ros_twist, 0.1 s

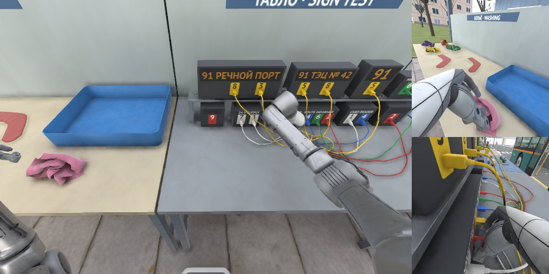R 787 -417 855, 48 4 -87, -21 -96 -16, 1, tips 17 37 122, 20 60 122, 7 49 68, -11 47 60. L 444 562 1046, 58 -28 -77, -43 -90 0, 15, tips 16 -28 122, 18 -73 124, 7 -47 80, -11 -44 71. Base. Head 0 46. Camera 130 1 1434, 70 0 -72, 0 -100 0

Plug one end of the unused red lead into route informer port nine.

right_twist: {linear: {x: -0.052, y: -0.012, z: 0.004}, angular: {x: 0.00, y: 0.00, z: 0.00}}
right_gripper: {position: 0.000}
right_thumb: {thumb_x: -0.015, thumb_y: -0.110, thumb_z: 0.070}
right_index: {index_x: -0.025, index_y: 0.109, index_z: 0.085}
right_middle: {middle_x: 0.000, middle_y: -0.010, middle_z: 0.035}
right_ring: {ring_x: 0.000, ring_y: -0.005, ring_z: 0.025}
left_twist: {linear: {x: 0.005, y: -0.001, z: -0.002}, angular: {x: 0.00, y: 0.00, z: 0.00}}
left_gripper: {position: 0.015}
left_thumb: {thumb_x: 0.000, thumb_y: 0.000, thumb_z: 0.000}
left_index: {index_x: 0.000, index_y: 0.000, index_z: 0.000}
left_middle: {middle_x: 0.000, middle_y: 0.000, middle_z: 0.000}
left_ring: {ring_x: 0.000, ring_y: 0.000, ring_z: 0.000}
cmd_vel: {linear: {x: 0.002, y: -0.001}, angular: {z: 0.01}}
head: {pan: 0.00, tilt: 0.00}
